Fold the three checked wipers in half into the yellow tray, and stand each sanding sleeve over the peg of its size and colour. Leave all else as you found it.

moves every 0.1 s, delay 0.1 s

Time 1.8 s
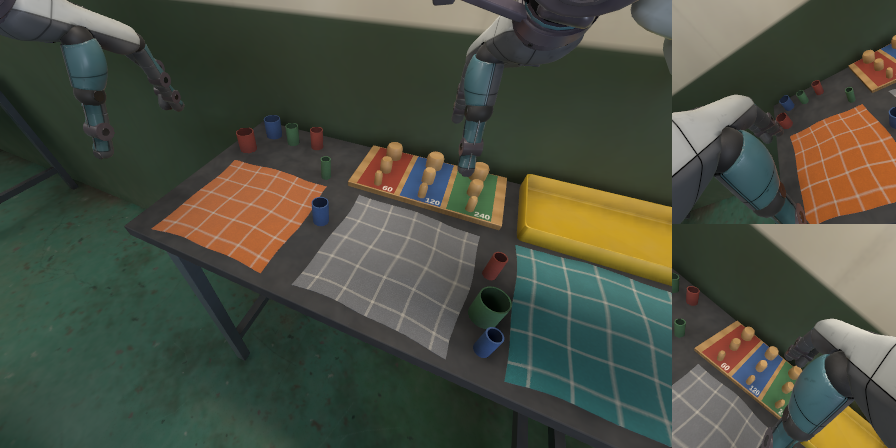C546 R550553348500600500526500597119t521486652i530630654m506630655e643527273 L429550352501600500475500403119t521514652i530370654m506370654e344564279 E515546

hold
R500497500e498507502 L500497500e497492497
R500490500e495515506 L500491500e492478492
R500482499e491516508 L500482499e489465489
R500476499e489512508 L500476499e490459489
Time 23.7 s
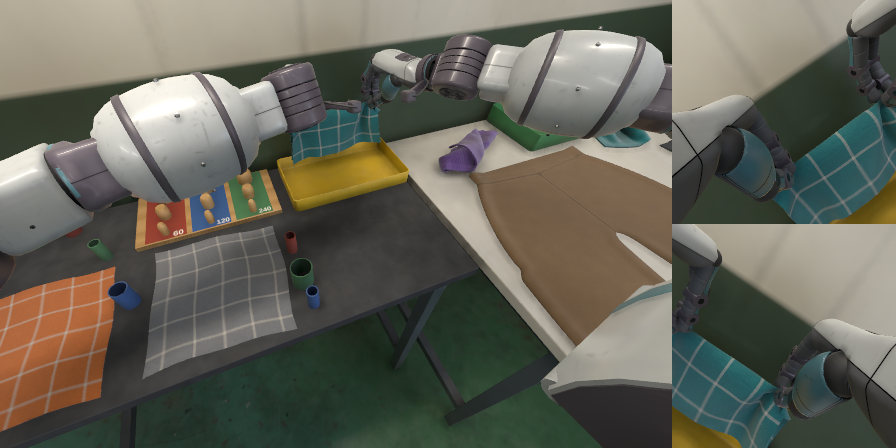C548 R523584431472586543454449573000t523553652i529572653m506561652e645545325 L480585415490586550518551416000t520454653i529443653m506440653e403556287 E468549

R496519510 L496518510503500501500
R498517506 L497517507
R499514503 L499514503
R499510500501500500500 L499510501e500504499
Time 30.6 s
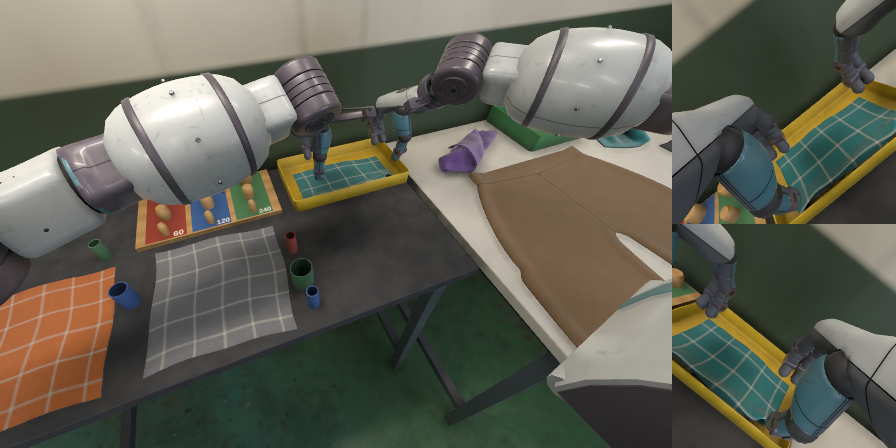C548 R533601407496600506447493585052t521522653i530594655m506594655e648542323 L490601391498600507520507402052t521478653i530406654m505405654e404556288 E468549

R494498493 L494498493
R488496485 L488495485
R481494477 L481493478499500499500
R476493472499500499500 L477493473e473497481
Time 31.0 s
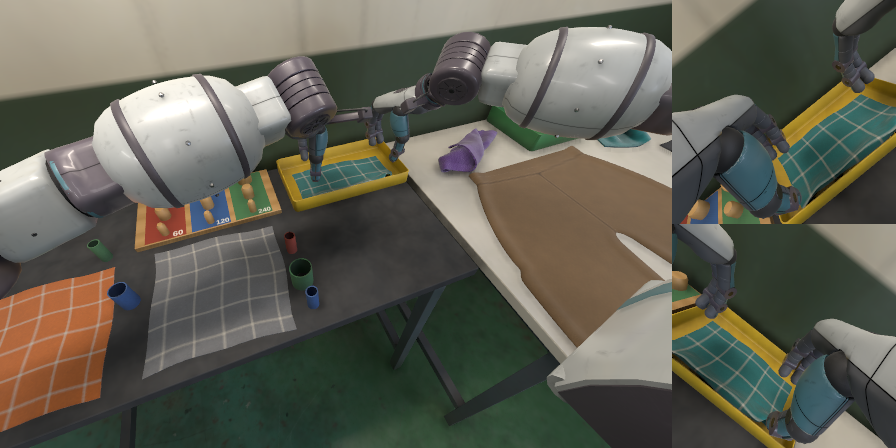C548 R530600403496600506447493585052t521522653i530594655m506594655e647542323 L486600386498600507520507402052t521478653i530406654m505405654e399556284 E468549

R473493469 L473494470e470496478
R472493468499501499500e489505512 L472494468498501500500e468496475
R471495466498501499500 L471495467e469498473
R470495466 L470494467498501500500e469497471
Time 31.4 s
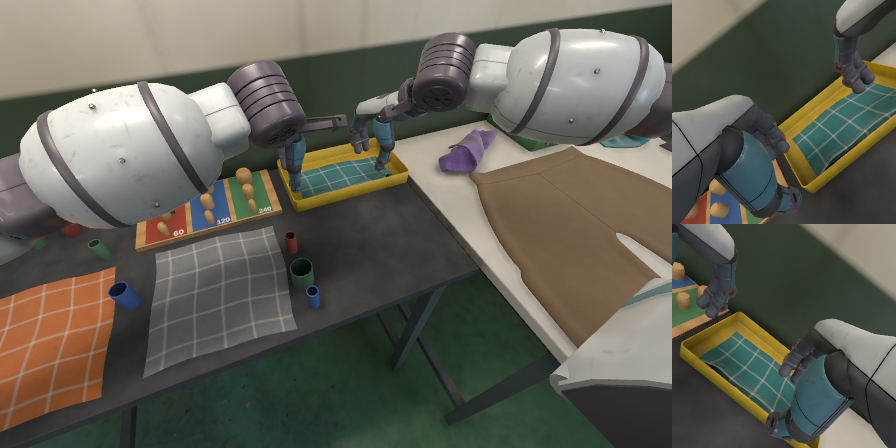C548 R518597389497600505448494585052t521522653i530594655m506594655e643545328 L475597373499600505520505402052t521478653i530406654m505405654e385555273 E468549

R470498466 L469497467e470498469
R470499467499501499500 L469499467498501500500e472500468
R470500467 L470500468e473499467
R469501467498500499500 L469501468498500500500e473498465
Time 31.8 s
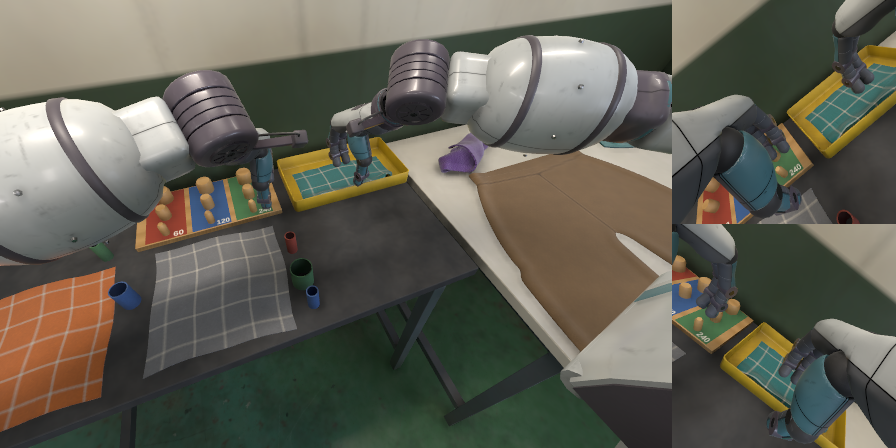C548 R506596375497600503449496586052t521522653i530594655m506594655e634550335 L462596359499600504519504402052t521478653i530406654m505405654e373555259 E468549

R469502467 L469502469498501500500e474498463
R469502467499501499500 L469503469e476499462
R469503467 L469503469e477499460
R469504467 L469503469498500500500e478499459
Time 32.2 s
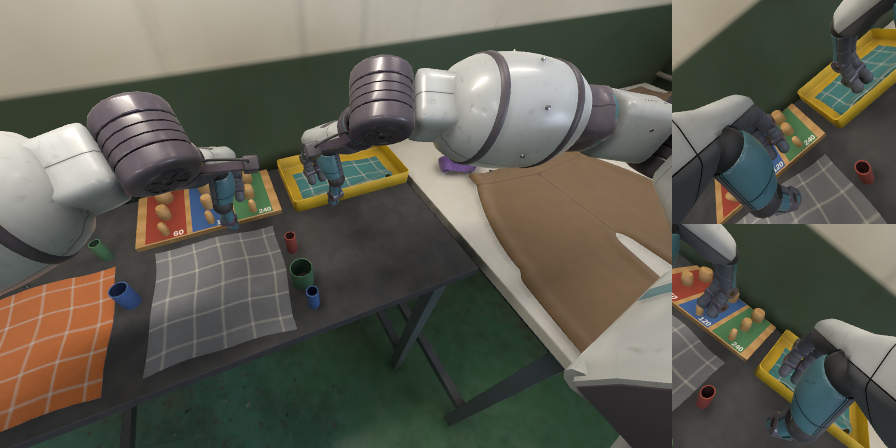C548 R493597360498600502450497587052t521522653i530594655m506594655e620557344 L449597345499600503518503402052t521478653i530406654m505405654e362555242 E468549

R469505468499500499500 L469504470498501500500e479497457
R469506468 L469506470
R469508468499501499500 L468508470
R470511468 L469511471499501499500
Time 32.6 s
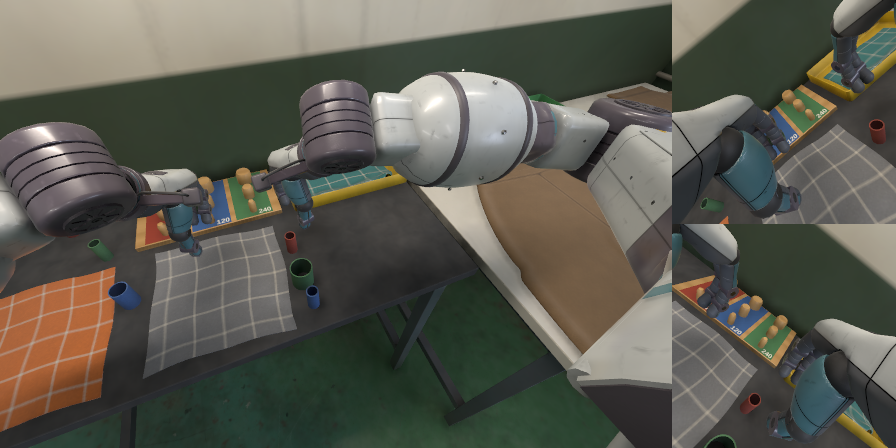C548 R479599346499600501450499587052t521522653i530594655m506594655e601566351 L436599332499600502517502401052t521478653i530406654m505405654e354554222 E468549

R472516471499501499500e456520510 L472516473498501499500e488500456
R475521475e462519506 L475521476
R482528483e476519501 L483527483
R490531490e490518497 L491530490
